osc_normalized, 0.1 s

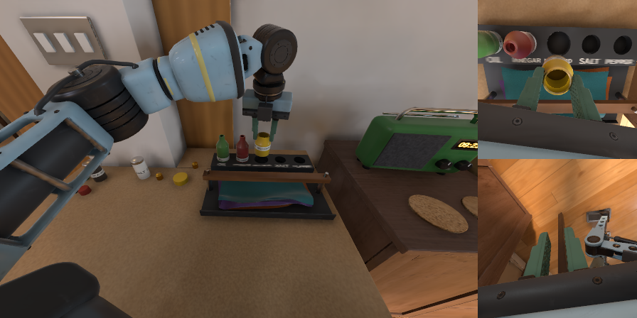R 268 -429 62, 1 0 -100, -100 -1 -1, 20. L 647 116 147, 17 3 -99, 14 -99 -1, 35. Base. Head 22 38. Camera 250 32 374, 73 29 -62, 37 -93 0

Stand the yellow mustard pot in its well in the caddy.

[0.000, 0.000, 0.000, 0.000, 0.000, 0.000, 0.64, 0.051, 0.008, -0.064, 0.000, 0.000, 0.000, 0.46, 0.000, 0.000, 0.000, 0.000, 0.000]
